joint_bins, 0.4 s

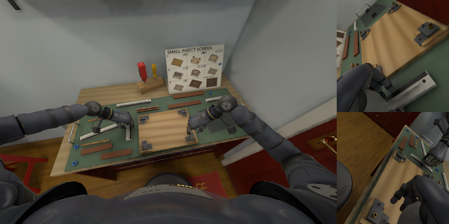R joints 25 44 -37 116 81 -81 -51, 374 -136 908, -2 0 -100, -16 99 1, 21, tips 15 22 124, 15 73 126, 6 43 74, -10 40 66, -21 39 59. L joints 66 64 -99 101 110 -38 -63, 437 241 844, 0 -1 -100, -19 98 -1, 15, tips 15 -26 124, 14 -69 126, 6 -43 74, -10 -40 66, -22 -39 59. Torso joints 755. Base. Head 0 55. Camera 122 -1 1456, 57 0 -82, 0 -100 0

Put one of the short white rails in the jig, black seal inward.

128 129 129 127 129 128 128 58 128 128 128 128 128 128 128 128 128 128 128 128 128 128 128 128 128 128 128 128 128 128 0 129 120 126 130 133 126 128 128 125 128 128 125 128 128 125 128 128 128 128 128 128
